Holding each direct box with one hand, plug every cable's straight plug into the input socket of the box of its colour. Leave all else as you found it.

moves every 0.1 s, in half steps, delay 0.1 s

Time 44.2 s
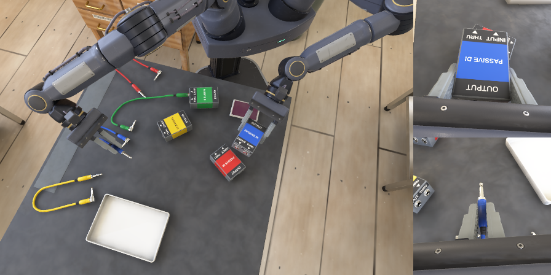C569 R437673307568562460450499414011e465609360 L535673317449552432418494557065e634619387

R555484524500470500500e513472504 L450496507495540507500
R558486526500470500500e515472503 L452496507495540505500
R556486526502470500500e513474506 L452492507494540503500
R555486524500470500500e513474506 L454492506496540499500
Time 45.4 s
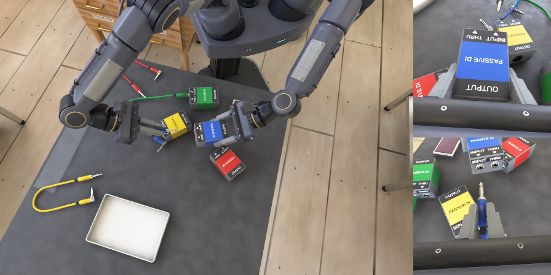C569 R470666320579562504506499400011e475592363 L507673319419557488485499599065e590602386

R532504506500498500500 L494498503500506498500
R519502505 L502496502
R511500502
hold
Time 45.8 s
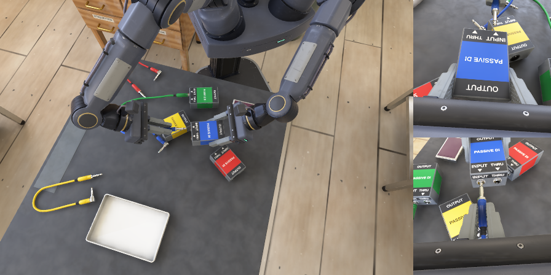C569 R476667321579562507509500400011e478589363 L505673319420560493492500600065e586604386

hold
hold
hold
hold
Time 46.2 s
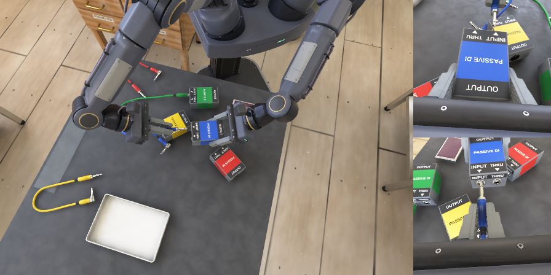C569 R476667321579562506508500400011e478589363 L505673319420560493492500600065e587604386

R505514505
R509528506
R513524506500498500500
R513508504
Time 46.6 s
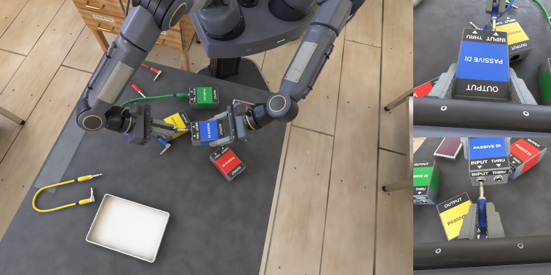C569 R477671321579561507509500400011e478591362 L505673319420560493491500600065e587604386

R517498503
R521498504
R529496505
R536498506
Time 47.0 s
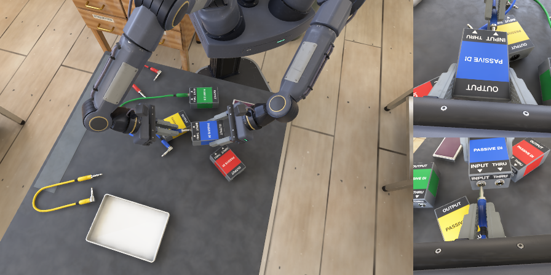C569 R480672321578562507509500400011e480590362 L505673319421560493491500600065e587604386

R542496506
R546498506
R542496506
R538498505
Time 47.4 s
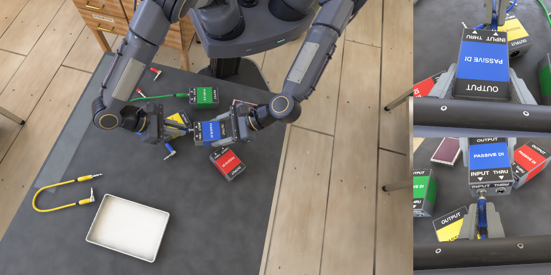C569 R486672322577563506508499400011e483586363 L507673319421561494493500600065e588604386

R527498505
R519498505
R509498502
R496498503
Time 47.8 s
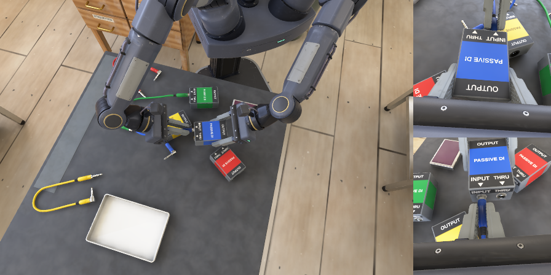C569 R488672322577563506508499400011e484585364 L507673319421561494493500600065e588604386

R488498502
R486498503
R490498502
hold
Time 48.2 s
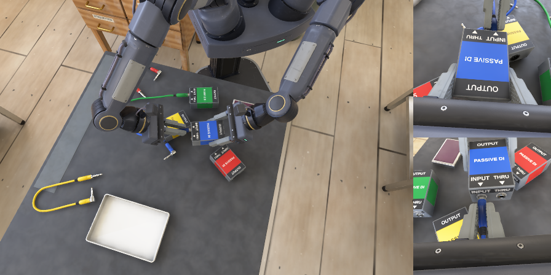C569 R485672322578562507510500400011e482587363 L505673319421561493491500600065e586604386

hold
R496498503500502500540
R496498503500502500540
R496496503500502500540
R496496503500500500540
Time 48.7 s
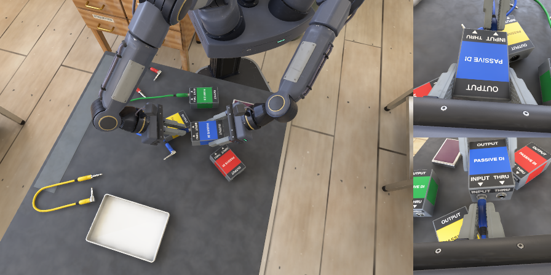C569 R485672322578562507509500400011e482587363 L505673319421561493491500600065e586604386

R498498502500500500540
R500498502500500500540
R500498502500502500540
R500498502500502500535
